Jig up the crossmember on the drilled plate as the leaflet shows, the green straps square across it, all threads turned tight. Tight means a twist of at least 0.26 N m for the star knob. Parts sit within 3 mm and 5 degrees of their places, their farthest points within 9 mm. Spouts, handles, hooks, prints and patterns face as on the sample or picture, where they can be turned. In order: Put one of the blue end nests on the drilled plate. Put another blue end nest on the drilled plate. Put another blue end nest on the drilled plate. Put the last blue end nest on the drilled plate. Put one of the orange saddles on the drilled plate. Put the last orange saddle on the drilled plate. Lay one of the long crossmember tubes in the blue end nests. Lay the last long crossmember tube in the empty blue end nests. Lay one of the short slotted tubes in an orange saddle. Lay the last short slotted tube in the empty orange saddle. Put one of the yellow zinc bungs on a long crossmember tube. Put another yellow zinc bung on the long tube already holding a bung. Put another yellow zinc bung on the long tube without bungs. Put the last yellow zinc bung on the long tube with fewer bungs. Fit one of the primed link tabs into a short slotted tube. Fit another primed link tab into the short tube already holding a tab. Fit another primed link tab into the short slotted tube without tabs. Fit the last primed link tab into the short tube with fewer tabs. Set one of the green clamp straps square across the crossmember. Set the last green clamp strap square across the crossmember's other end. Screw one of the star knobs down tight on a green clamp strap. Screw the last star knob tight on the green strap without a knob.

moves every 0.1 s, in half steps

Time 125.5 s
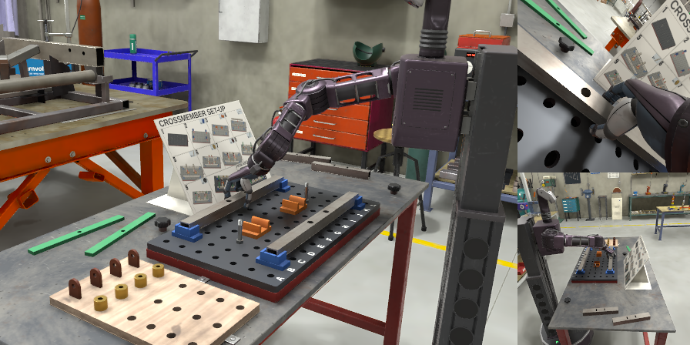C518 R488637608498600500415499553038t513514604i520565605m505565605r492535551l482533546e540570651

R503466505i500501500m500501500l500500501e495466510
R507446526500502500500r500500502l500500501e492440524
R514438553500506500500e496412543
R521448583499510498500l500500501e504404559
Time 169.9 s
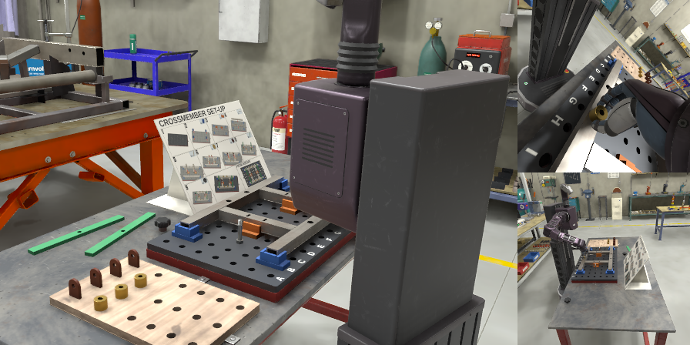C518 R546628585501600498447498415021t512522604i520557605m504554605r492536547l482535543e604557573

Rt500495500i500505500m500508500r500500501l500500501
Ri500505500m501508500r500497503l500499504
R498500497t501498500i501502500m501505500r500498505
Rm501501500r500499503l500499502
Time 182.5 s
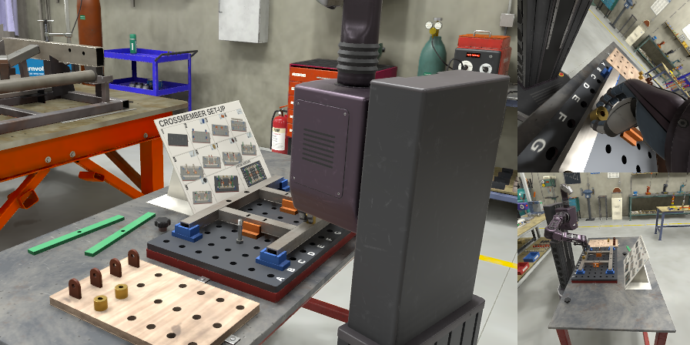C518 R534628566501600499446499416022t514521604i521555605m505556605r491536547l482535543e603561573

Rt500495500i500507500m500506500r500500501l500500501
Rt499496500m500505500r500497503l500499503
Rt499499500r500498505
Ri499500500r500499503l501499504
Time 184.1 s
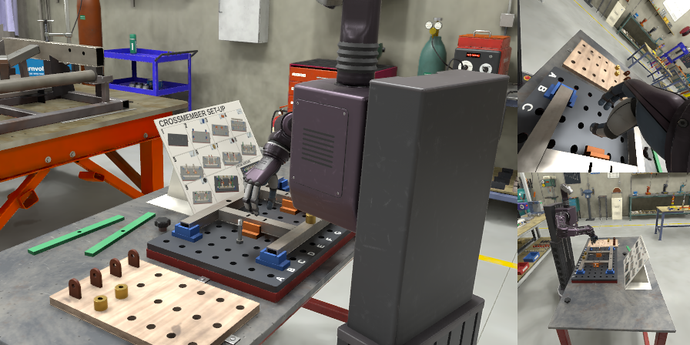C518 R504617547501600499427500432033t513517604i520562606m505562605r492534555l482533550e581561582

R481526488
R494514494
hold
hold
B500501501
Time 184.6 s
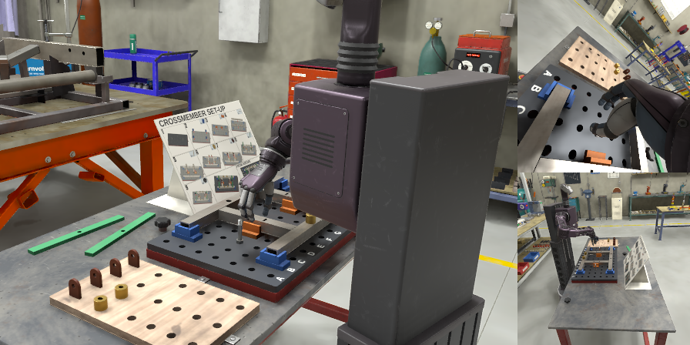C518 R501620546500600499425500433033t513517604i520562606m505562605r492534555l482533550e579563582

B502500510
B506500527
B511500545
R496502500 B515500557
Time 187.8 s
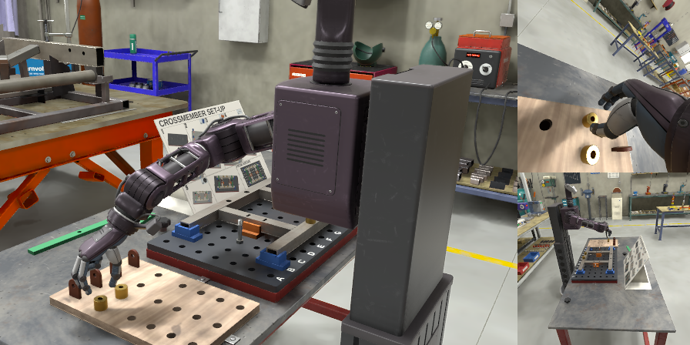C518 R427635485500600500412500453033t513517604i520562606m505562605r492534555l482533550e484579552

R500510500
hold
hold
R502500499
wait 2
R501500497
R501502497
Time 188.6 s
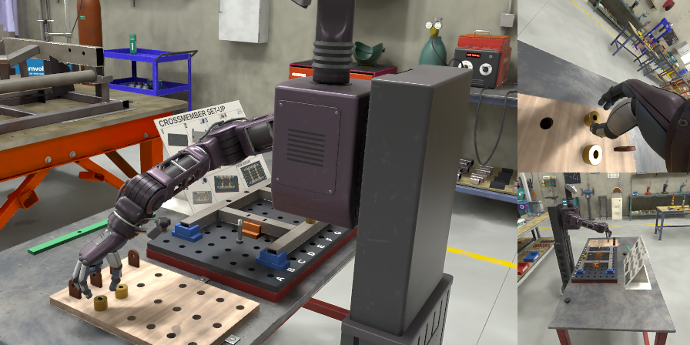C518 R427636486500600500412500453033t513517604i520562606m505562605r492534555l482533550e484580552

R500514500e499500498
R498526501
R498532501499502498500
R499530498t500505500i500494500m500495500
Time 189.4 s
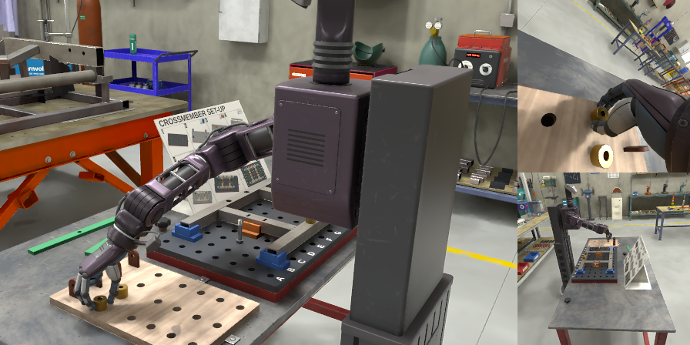C518 R426643486500600500411500453023t513521604i520556606m505557605r492534555l482533550e485583550

Rt500499500i500498500m500495500
Rt500504499i500497499m500498499
Rt501511497i499496498m500497498r500500498l500500499
Rt501517495i499493497m500495497l500500498
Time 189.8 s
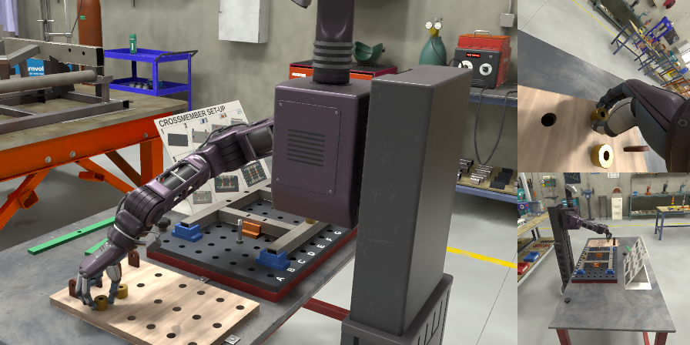C518 R426643486500600500412500453021t513521605i520553606m505554606r492534555l482533550e485583550

R500492500r500500497l501500498
R499482498i499492498m499493497l501500498
R499470498t502514496r500500498l501501498
R501462497r500500498l500500498
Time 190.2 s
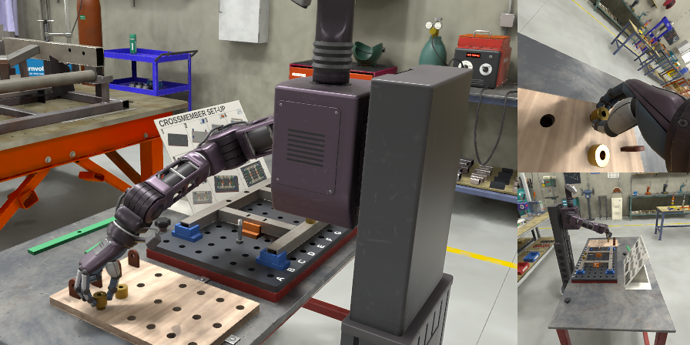C518 R426641486500600500412500453018t512523604i520553605m505555605r492534552l483533547e484582551

R502458499
R502462499r500500498l500500498
R500474500
hold
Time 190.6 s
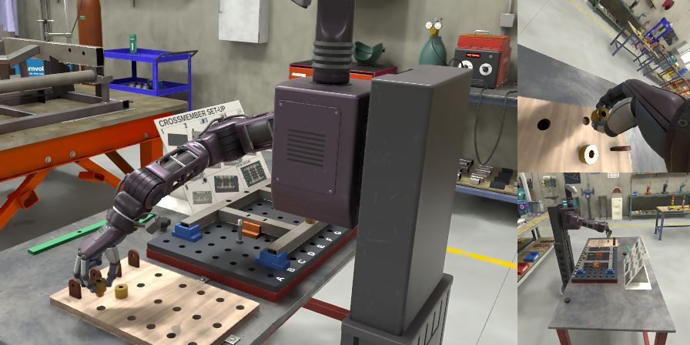C518 R426634486500600500412500453018t513523604i520553605m505554605r492534550l482533545e484578552

Rr500501498l500501498
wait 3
Rr500501499l500501500
R502500499
R503500501
hold
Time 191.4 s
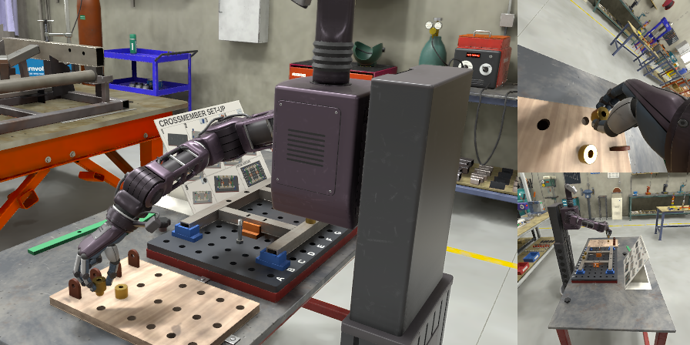C518 R426633486500600500412500453018t513523604i520553605m505554605r492535547l482535543e484578553

hold
hold
R503476501
R507454507
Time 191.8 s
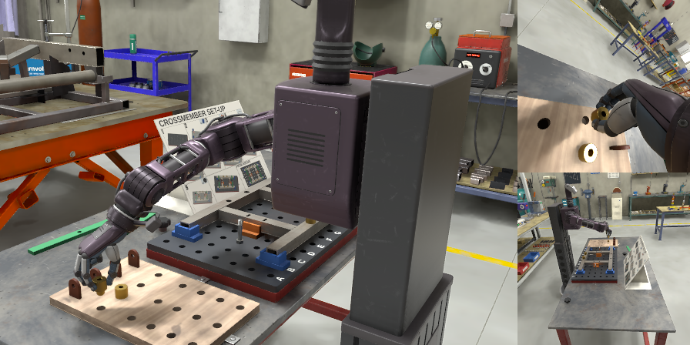C518 R427632486500600500411500453018t513523604i520553605m505554605r492536547l482535543e484578553

R516434530e508454540
R529430555e524448561
R543440580e545452580
R552462595499500498500
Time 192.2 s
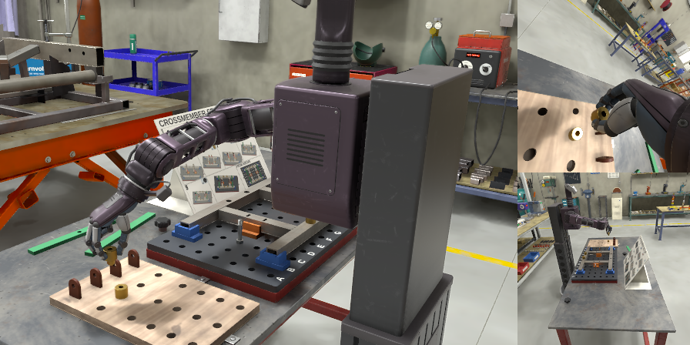C518 R431620496500600500411500454018t513523604i520553605m505554605r492536547l482535543e488569564

R556484602t500514497m501493498r499501500
R557494606
R556500604
R557500606e598480566
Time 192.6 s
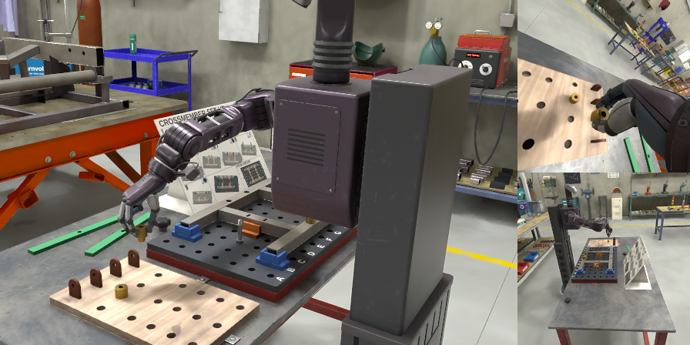C518 R442618517500600499411500454018t512523604i520552605m506555605r491536547l482535543e505566580

R557500603e600474558
R557500603499500498500e605474550
R555500603e603476540
R555500603t502514496
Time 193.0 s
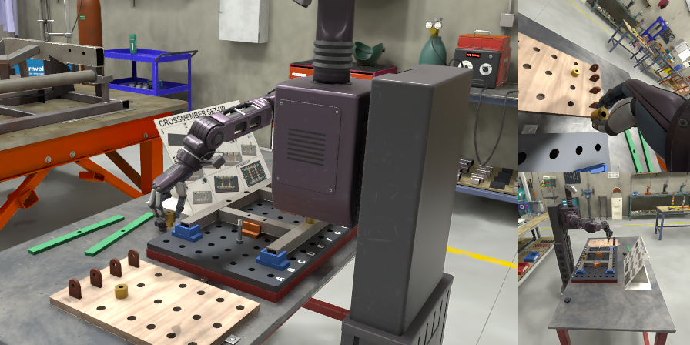C518 R454618538500600499411500453018t512523604i520552605m506555605r491536547l482535543e526561590

R555498603500500500500
R556498604
R555498603
R554500605
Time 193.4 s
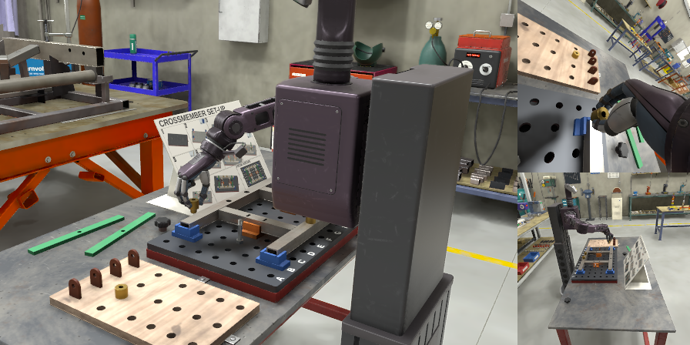C518 R465618559500600498411499454018t512523604i520552605m506555605r491536547l482535543e545558594

R555500603
R555500603
R555500603
R555498603499500498500
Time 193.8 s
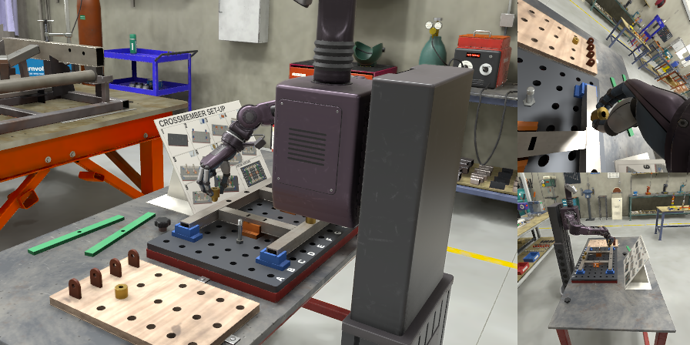C518 R476618580500600498411499454018t512523604i520552605m506555605r491536547l482535543e559557593

R556498604
R555500603t503515496
R552502602e517494497
R552506598
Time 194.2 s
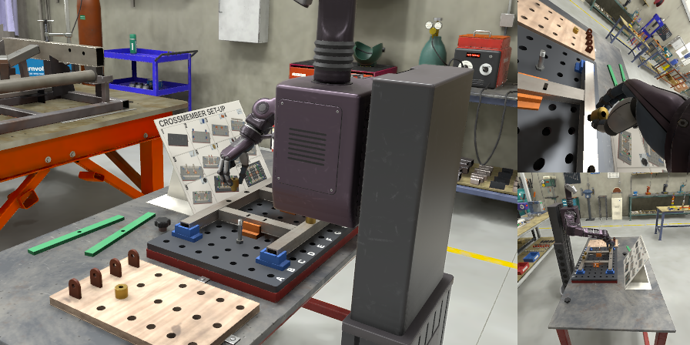C518 R487618601500600497411499454018t513523605i520553605m506555605r491536547l482535543e565557591

R543510584
R536516565
R521520541
R511522521
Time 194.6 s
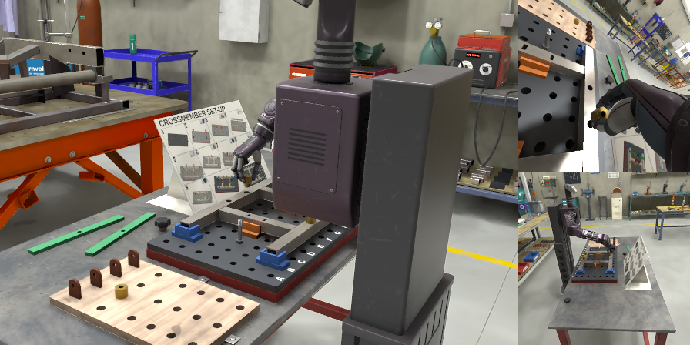C518 R494621615500600497411499454018t514523605i520553605m506555605r491536547l482535543e564558592

R504518507
hold
R500502496
hold
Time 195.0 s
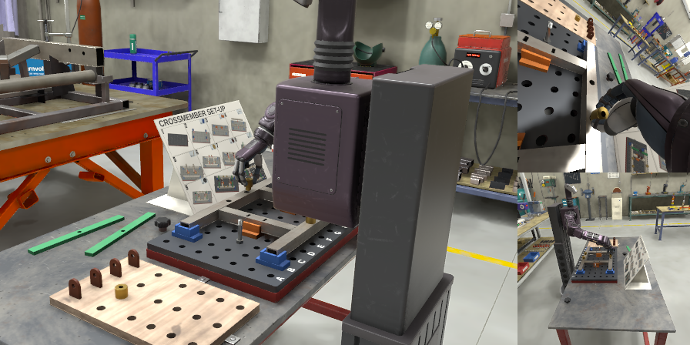C518 R495624616501600497411499454018t514523605i520553605m506555605r491536547l482535543e563559592

hold
R499498498
Rt500514495
hold
hold
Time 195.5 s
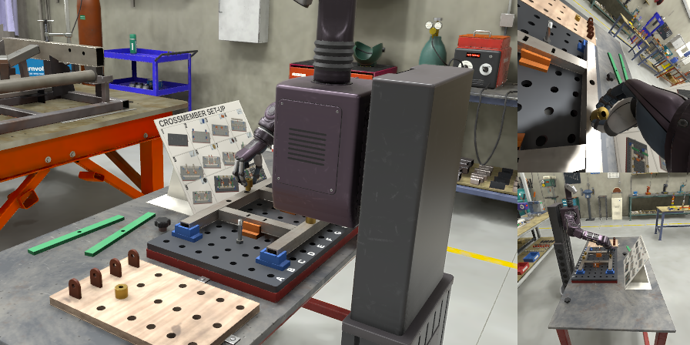C518 R495624616501600497411499454018t513523604i520553605m506555605r491536547l482535543e563559592

hold
hold
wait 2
R497498495501500502500
R497498495505498504500
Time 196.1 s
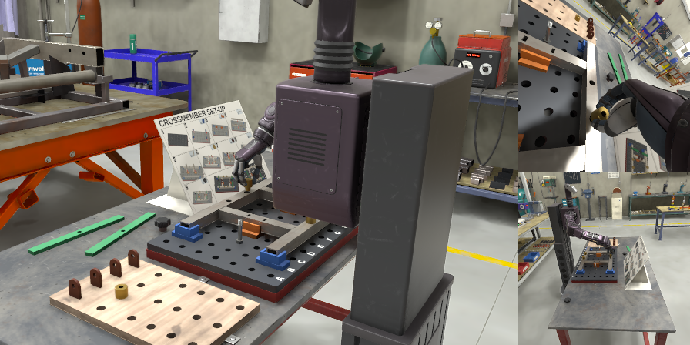C518 R494624616500600498411499454018t513523604i520553605m506555605r491536547l482535543e563559592

R498502497
R501508497503500501500
R501512497
R499516498
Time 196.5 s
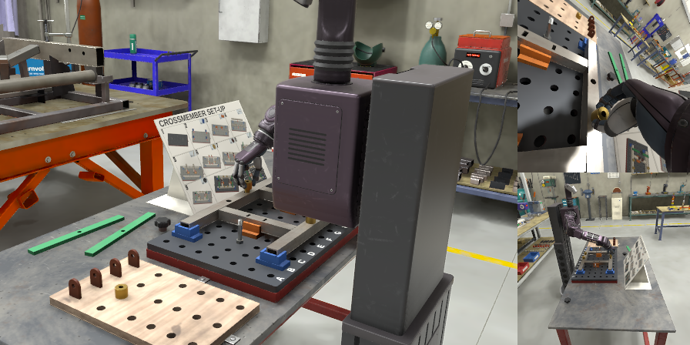C518 R494625616499600499412499453018t513523604i520553605m506555605r491536547l482535543e563560592

R499514498
R501512497
R501506497t502514496m499492497
hold
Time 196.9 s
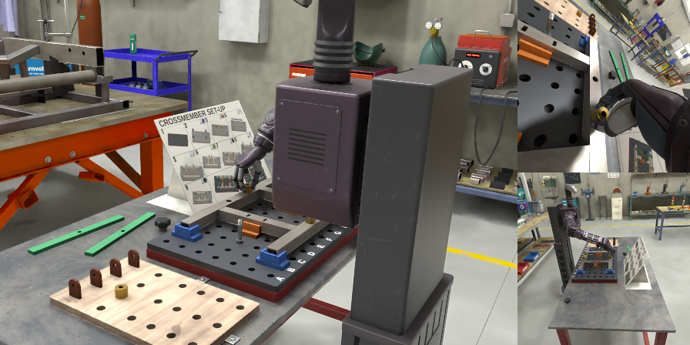C518 R494628616499600499412499453018t513523604i520553605m505555605r491536547l482535543e562561592

hold
Rt502511497i499495498m500494497
Rt500504499i500498499m500498499
Rt500499500i500501500m500501500
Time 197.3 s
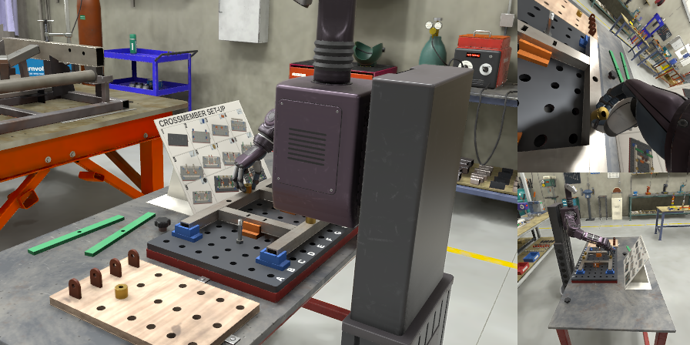C518 R494628616499600500412499453019t513523604i520553605m505555605r491536547l482535543e562561592

Rt499497500i500503500m500503500
Rt500495500i500505500m500505500
Rt500494500i499508500m500506500r500498502l501498502
Rt500497500i500506500m500504500r500499503l500499502
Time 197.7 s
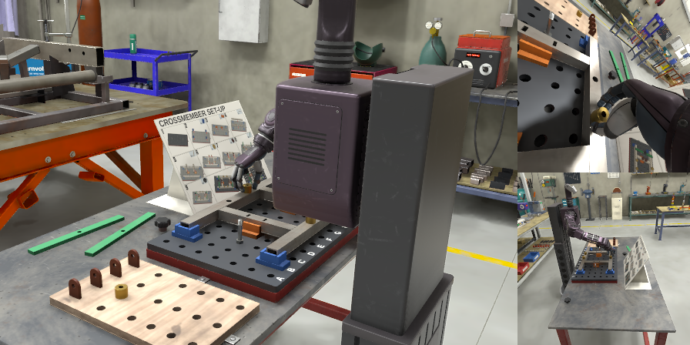C518 R494628616499600500412499453031t513517604i520560605m505561605r491535548l482534544e562561592

Rr500498506l500498504
R500496496m500501500
R500478496i500501500r500500502l500500502
R495458489r500500502l501500501
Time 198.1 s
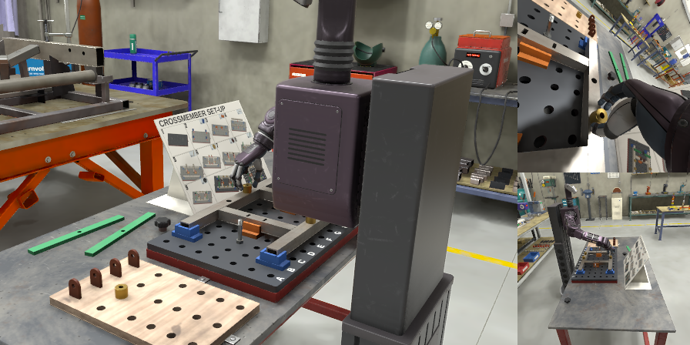C518 R494625616499600500412499453033t513517604i520562605m505562605r491534553l481533547e563560592

R483448466t500499500l501500501
R468454437
R457470412r500500502l500500501
R449486400l500500501e497490502
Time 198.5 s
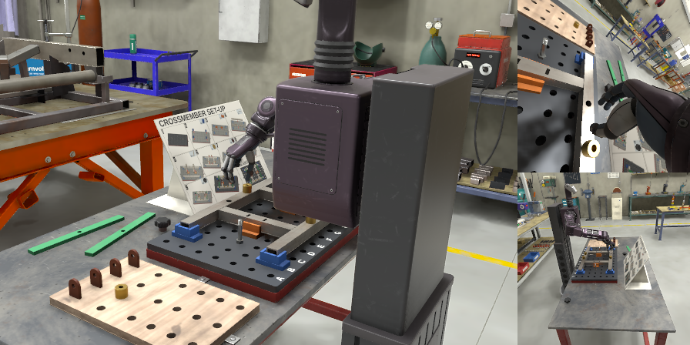C518 R488618603499600500412500453034t513516604i520562605m505562605r491534555l482533549e566558591

R447496392l500500501e486492504
R444500391l500500501e475496506
R447500392e467500507
R447500392
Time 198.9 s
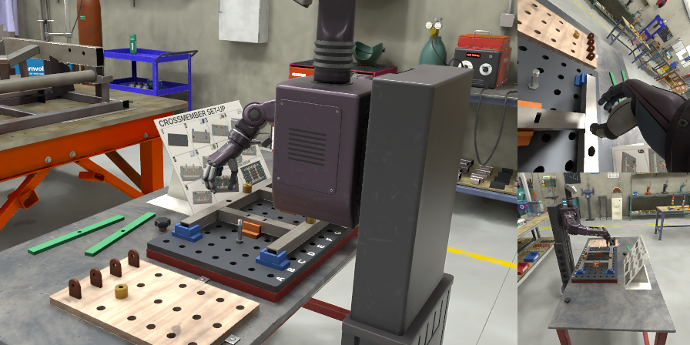C518 R478618585500600500412500453034t513516604i520562605m505562605r491534556l482533550e561557592

R447498392
R447498392
R447498392
R445500393
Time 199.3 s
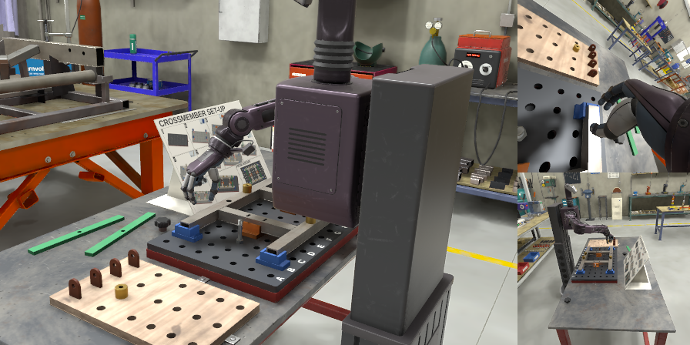C518 R468618564499600500412500453034t513516604i520562605m505562605r491534556l482533550e549558594

R447500392e412506496
R447498392
R447498392
R447498392
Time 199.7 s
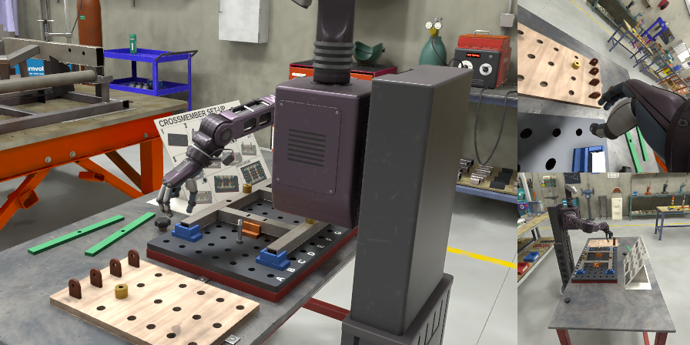C518 R455618540500600500412500453034t513516604i520562605m505562605r491534556l482533550e530560592

R448500394
R447500392
R447500392e396514447
R447498392e401514439
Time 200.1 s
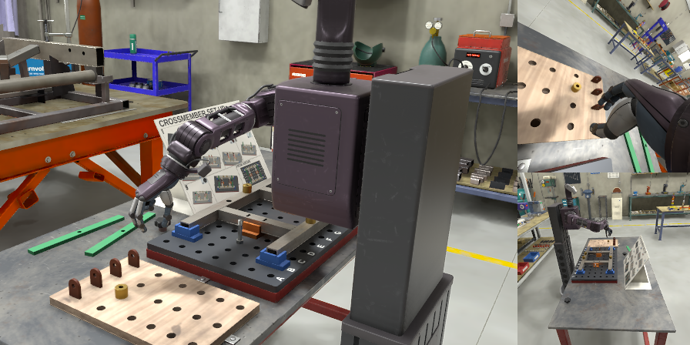C518 R445618519500600500412500453034t513516604i520562605m505562605r491534556l482533550e510564583

R446498395e407512433
R449504395500500500500
R459530415
R470556436
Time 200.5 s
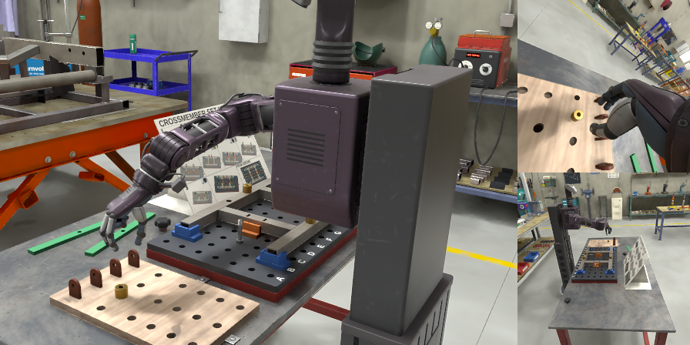C518 R435621501500600500412500453034t513516604i520562605m505562605r491534556l482533550e493568570

R484574463
R494572483
R500558496
R501538497
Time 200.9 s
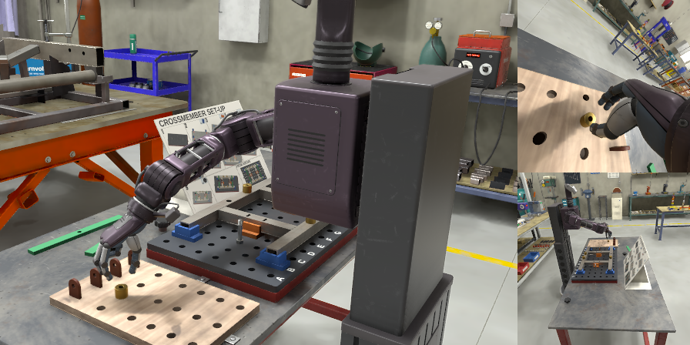C518 R434634498500600500412500453034t513516604i520562605m505562605r491534556l482533550e491577564

R502522499
R501512497
hold
hold
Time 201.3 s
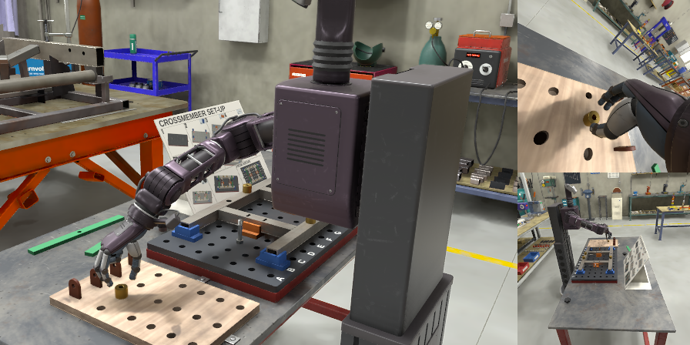C518 R434637497500600500412500453034t513516604i520562605m505562605r491534556l482533550e492579563

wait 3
R500500500
R500502500
R502514499
R501526497502500499500
R501530497
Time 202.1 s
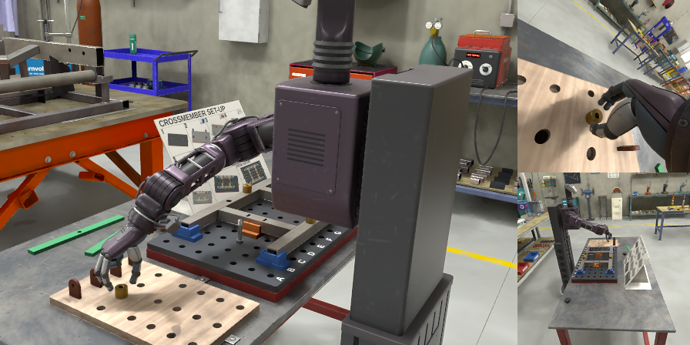C518 R434640498500600500412500453034t513516604i520562605m505562605r491534556l482533550e492581563

R499528498t500504500i500495500m500495500
R500518500
R500508500t500504500i500495500m500495500
R502502499t500503500i500495500m500495500
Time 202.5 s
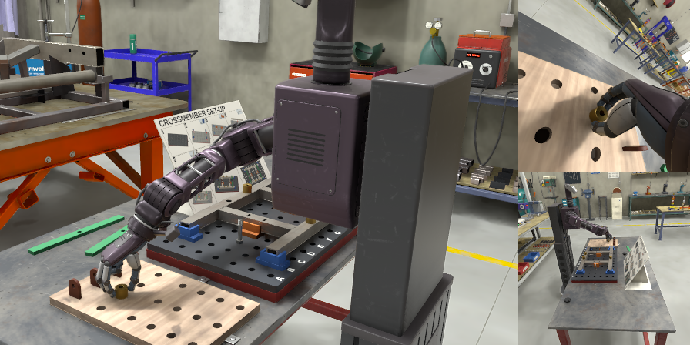C518 R433643498500600500412500453025t513520604i520557605m505557605r491534556l482533550e492583562

Rt500503500i500495500m500495500
R501500497t500503500i500495500m500495500
Rt500499500i499500500
Rt500505499i499498499m500498499r500500499l501500500
Rt501511497i499495498m500496497r500500497l501500498
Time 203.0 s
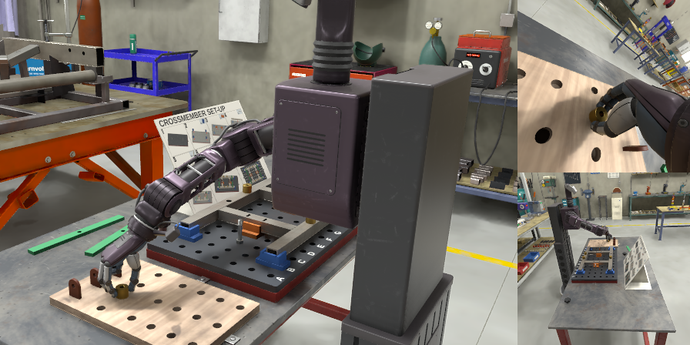C518 R433643498500600500412500453021t513520604i520554605m505553606r491534556l482533550e492583562

R501492497t501514496i499494498
R501482497t501510498i499496499e496484505
R501470497i499495499m500496499r500500498l501500498e494476509
R502462499t500509498r500500498
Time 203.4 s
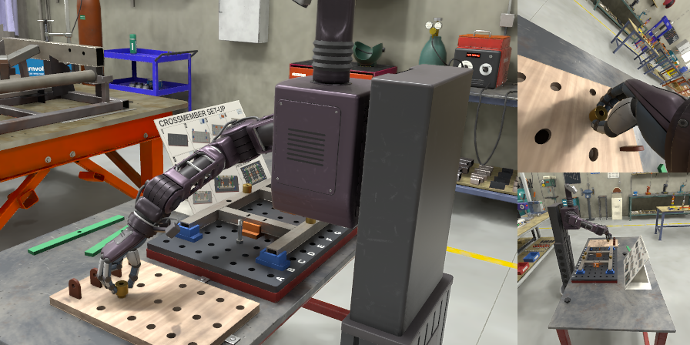C518 R433640498500600500412500453019t513522604i520554605m505553605r491534553l482533547e492581562

R502458499i499494498r500500498l500500498
R500460500t500511497i499493498m500495498r500500498l500500498
R501476497t501512497m500494498r500500498
R499490498t501514497i499492498r500500498l500501498
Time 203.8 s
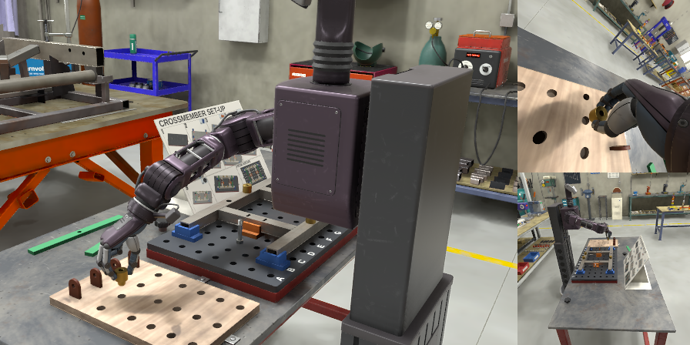C518 R434633498500600500412500453019t513522604i520554605m505553605r492534550l482533545e491577564

R501498497r500501498
hold
Rr500501498l500501499
hold
hold
R502500499
hold
Rr500501499
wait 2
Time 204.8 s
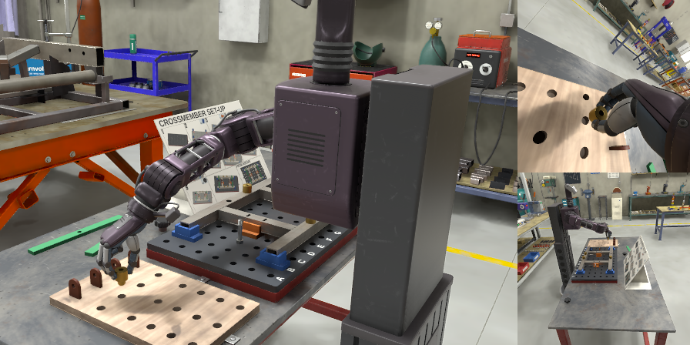C518 R434633498500600500412500453018t513523604i520554605m505553605r492535547l482535543e491577564

R503478501
R505454508
R516432530
R527426554
